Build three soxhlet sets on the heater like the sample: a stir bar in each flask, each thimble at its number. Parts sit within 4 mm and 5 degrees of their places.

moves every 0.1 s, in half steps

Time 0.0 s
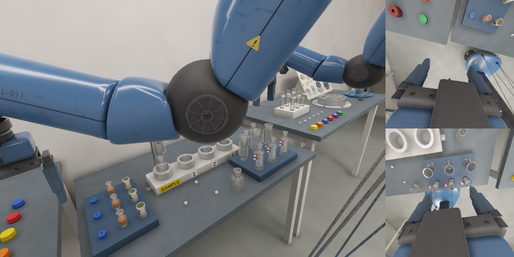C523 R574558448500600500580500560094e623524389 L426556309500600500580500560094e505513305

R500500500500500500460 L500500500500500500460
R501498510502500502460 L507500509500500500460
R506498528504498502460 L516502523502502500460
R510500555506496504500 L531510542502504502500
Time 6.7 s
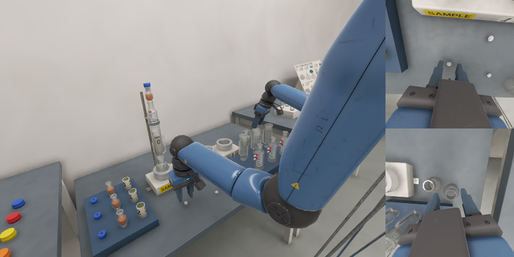C523 R583606495475594523568500573053e626557407 L483624386492599515589500545033e541566317

R502528502502500500500
R502532500
R500528500
R500520500
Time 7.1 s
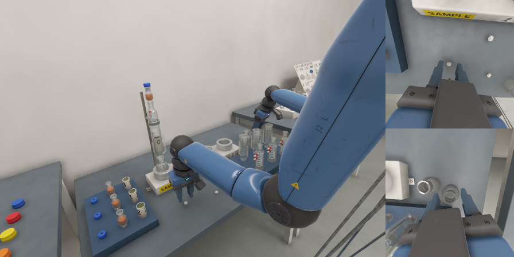C523 R583612495475594524568500573053e626558407 L483624386492599515589500545033e541566317

R500510500
R500504500
R500502500
hold
R500498500500500500472
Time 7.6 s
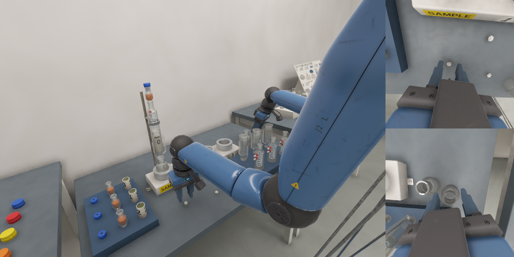C523 R583613496475594524568500573053e626558407 L483624386492599515589500545033e541566317

hold
hold
hold
hold
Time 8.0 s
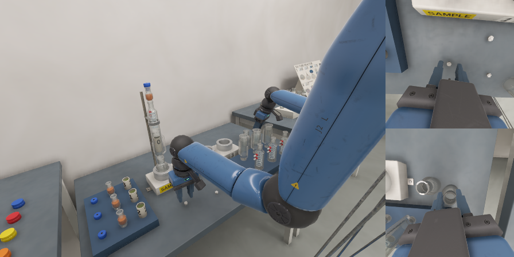C523 R583613496475594524568500573031e626558407 L483624386492599515589500545033e541566317

R500500498
R500498498
R502484498498500500490
R504464494
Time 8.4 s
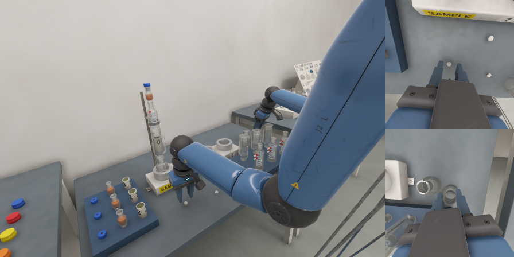C523 R583612495475594523568500573031e626558407 L483624386492599515589500545033e541566317

R507440484496498496500
R508424470494498494500
R493418461494496494500
R471424454494494496500
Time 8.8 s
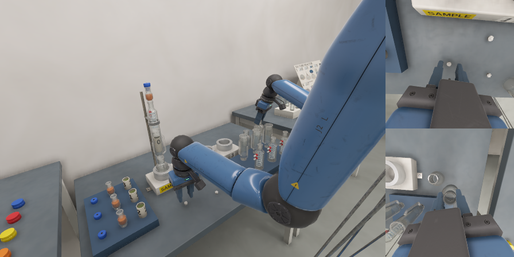C523 R584597490478595520567500574031e626558406 L483624386492599515589500545033e541566317

R445438452496494498500
R427454451500496500500
R415470454500496500500
R409480455500494502500
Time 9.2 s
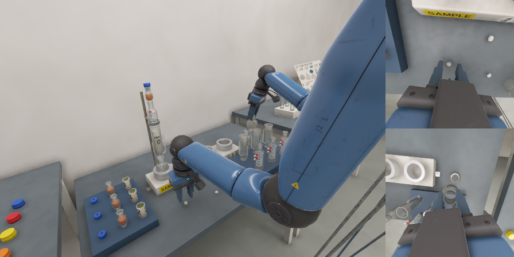C523 R569586479479596518564500577031e619558404 L483624386492599515589500545033e541566317

R407490457502494502500
R407496457502494502500
R407502459502494504500
R406504461502496504500
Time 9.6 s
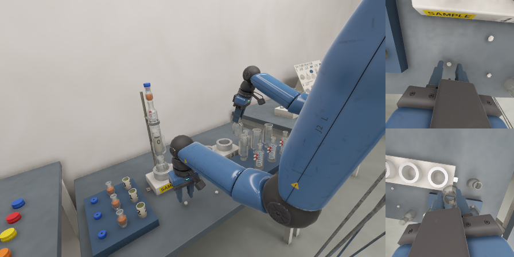C523 R548585470476595518561500580031e611556402 L483624386492599515589500545033e541566317

R406506461502496504500
R406508461502494502500
R406510461502494502500
R406512461502496504500
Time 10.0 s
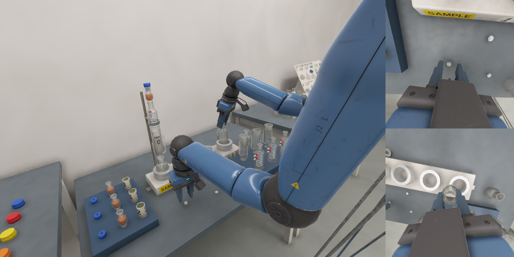C523 R527587461474595519558500582031e601552400 L483624386492599515589500545033e541566317

R416512464502496504500
R428512469502496502500
R447512478500496502500
R465514485
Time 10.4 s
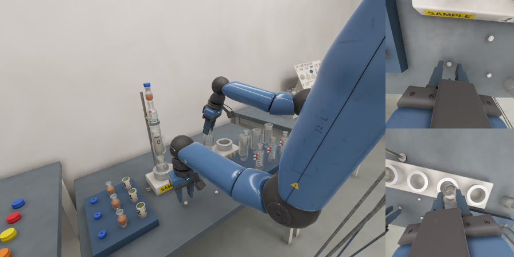C523 R511590455472594519555500583031e593547399 L483624386492599515589500545033e541566317

R480512493500498502500
R492508497
hold
R500500500
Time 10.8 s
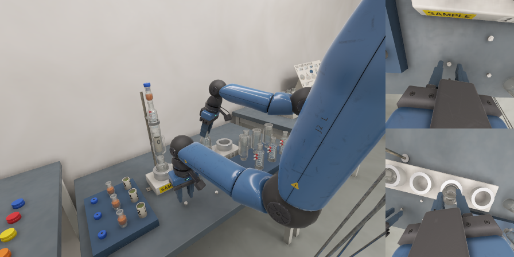C523 R508593454471594519554500584031e591546399 L483624386492599515589500545033e541566317

hold
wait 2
R502508500 L500512500
R502518500 L500524498
R502530500 L500526498
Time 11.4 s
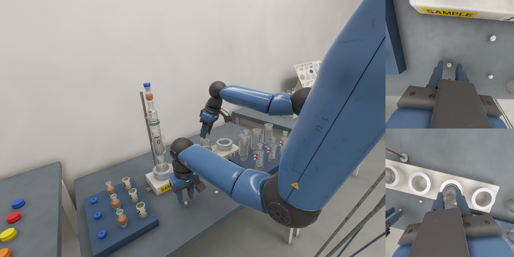C523 R508595454471594519555500584031e592546399 L483627386492599515589500545033e541566317

R500534500 L500524498
R500534500 L500516500
R500528500 L500510500
R500518500
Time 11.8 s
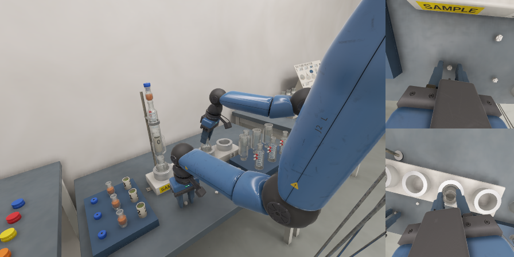C523 R508602454471594519555500584031e592547399 L483631385492599515589500545033e541566317

R502510498
R500504498
hold
hold
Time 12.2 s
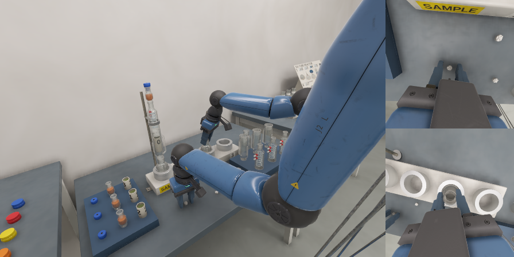C523 R508603454471594519555500584031e592547399 L483631385492599515589500545033e541566317

hold
R500502500500502500522 L500500500500500500476
hold
hold
R502502500 L500500500
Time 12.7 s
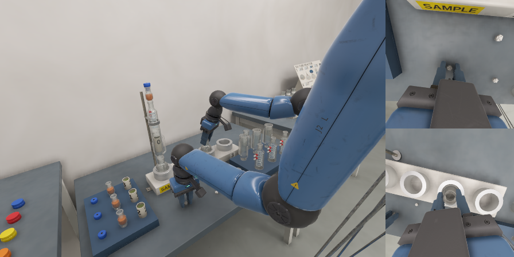C523 R508603454471594520555500583031e592547399 L483631385492599515589500545015e541566317

hold
hold
hold
L500500500500500500497
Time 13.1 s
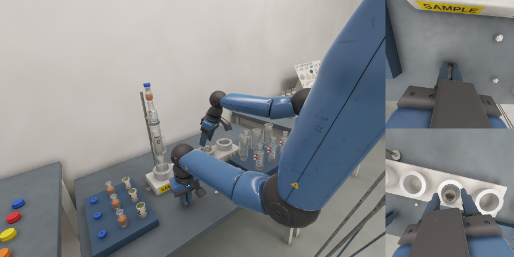C523 R508604454471594519555500583053e592547399 L483631385492599515589500545012e541566317

R500490500 L500500500500500500497
R500476500 L500500500500500500497
R502464498 L500500500500500500504
R507462492502498502500
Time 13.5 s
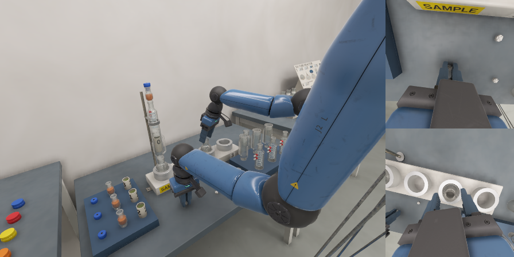C523 R508598453471594519555500583053e592547399 L483631385492599515589500545012e541566317

R516470477504498506500 L502492502
R529482458507500513500 L504478506
R544490441511500517500 L508464523
R553494430515500519500 L519456547
